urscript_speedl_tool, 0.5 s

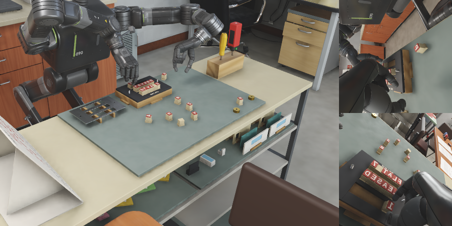R -126 716 1412, 1 100 1, 70 0 -71, 13, tips 15 27 124, 15 66 125, 6 45 62, -10 43 56, -22 42 50. L 81 693 1490, -10 83 -55, 99 1 -17, 14, tips 16 -26 124, 15 -68 125, 7 -43 74, -10 -40 66, -21 -39 60. Base. Camera 793, 2 52 85, 100 -4 0

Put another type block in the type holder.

speedl(in_tool([-0.076, 0.119, -0.031, 0.01, -0.01, -0.53]), a=5) # right
rq_move(217) # right
set_thumb([0.000, -0.002, 0.000]) # right
set_index([-0.002, 0.001, 0.000]) # right
set_middle([0.000, -0.005, 0.017]) # right
set_ring([0.000, -0.005, 0.011]) # right
set_little([0.000, -0.003, 0.012]) # right
speedl(in_tool([-0.001, 0.000, 0.002, 0.00, 0.00, 0.00]), a=5) # left
rq_move(216) # left
set_thumb([0.000, 0.000, 0.000]) # left
set_index([0.000, 0.000, 0.000]) # left
set_middle([0.000, 0.000, 0.000]) # left
set_ring([0.000, 0.000, 0.000]) # left
set_little([0.000, 0.000, 0.000]) # left
set_base([0.000, 0.000, 0.000])
